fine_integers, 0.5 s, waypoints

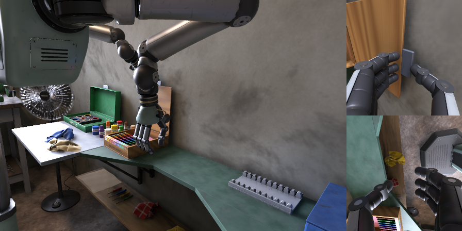R 335 -164 174, 14 -1 -99, -99 8 -14, 39, tips 0 -30 145, 23 27 147, 0 27 147, -23 27 146. L 696 195 344, 76 -7 -65, 64 -6 76, 19, tips 0 20 145, 23 -17 147, 0 -17 146, -23 -17 147. Base. Camera -168 -673 454, 74 63 -24, 65 -76 2
33505,-16370,17381,-20595,22327,-1571,3941,0,-2965,14516,2303,2745,14659,0,2746,14651,-2303,2742,14638,69570,19538,34357,17748,16103,7461,1938,0,1982,14506,2303,-1705,14655,0,-1725,14628,-2303,-1705,14663,0,0,0

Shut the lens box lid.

33518,-16344,17378,-20593,22322,-1578,3932,0,-2980,14510,2303,2820,14651,0,2736,14643,-2303,2732,14629,67737,19708,34310,17790,16271,7433,1693,0,1705,14417,2303,-1716,14650,0,-1736,14623,-2303,-1687,14655,9,6,0
